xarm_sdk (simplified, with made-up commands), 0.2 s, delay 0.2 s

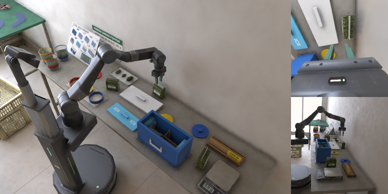R 569 -448 1021, 2 -1 -100, 94 -35 3, 35. Base. Camera -731 -976 2261, 63 31 -71, 44 -90 0
arm.set_servo_cartesian([569.3, -448.5, 1020.5, 178.4, 0.2, 69.6])
arm.set_gripper_position(268)
base.move(0.0, 0.0, 0.0)

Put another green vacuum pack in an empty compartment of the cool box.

arm.set_servo_cartesian([628.1, -427.6, 973.4, 178.3, -0.2, 69.2])
base.move(0.0, -0.1, 0.0)
